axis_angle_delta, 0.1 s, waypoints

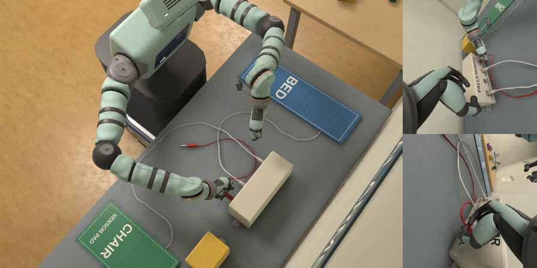R 641 -286 842, 46 0 -89, 1 100 0, 0, tips 20 27 93, 17 41 85, 6 38 53. L 609 -85 987, 18 9 -98, -45 89 0, 14, tips 14 -21 90, 14 -59 91, 5 -36 62. Base. Camera 882 -588 2280, -30 27 -92, 77 64 -6

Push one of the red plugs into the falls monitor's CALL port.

right position: 1.2 -0.1 -0.1; rotation: 0.67 0.60 0.44 0.1; gripper: 0.1; thumb: -0.2 2.5 -1.8; index: 0.2 -1.3 -0.6
left position: 0.3 -0.1 -0.2; rotation: 0.15 0.98 -0.16 0.2; gripper: 1.4; thumb: 0.0 0.0 0.0; index: 0.0 -0.1 0.0; middle: 0.0 0.0 0.0
base: 0.1 0.0 0.0
